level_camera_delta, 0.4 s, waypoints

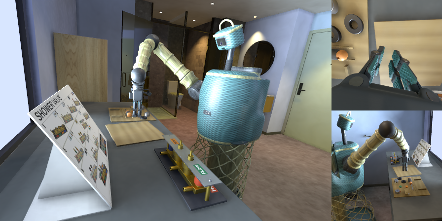R -151 290 972, 1 100 0, 18 0 -98, 23. Base. Camera 364, 2 25 97, 100 -9 0

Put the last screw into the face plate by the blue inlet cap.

R483489557500447500500 B500500500
